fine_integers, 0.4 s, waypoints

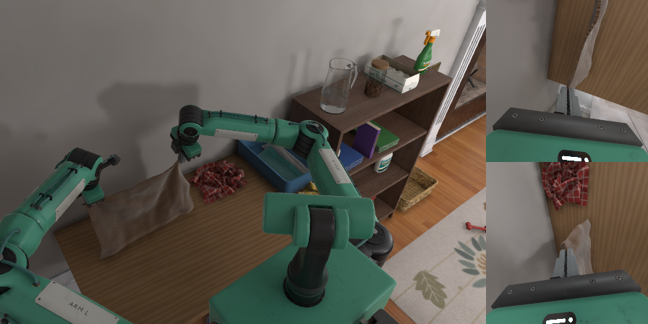R 717 -125 278, 34 0 -94, -94 0 -34, 3. L 718 195 275, 34 -1 -94, -94 1 -34, 3. Base. Camera -177 371 1158, 57 -49 -66, -62 -78 4
71696,-12517,27839,-20364,20266,-3577,257,71799,19479,27486,-20272,20436,-3588,268,0,0,0

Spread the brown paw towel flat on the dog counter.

71495,-12843,25394,-20399,20290,-3449,0,71608,19948,25060,-20298,20490,-3460,398,-1,30,2
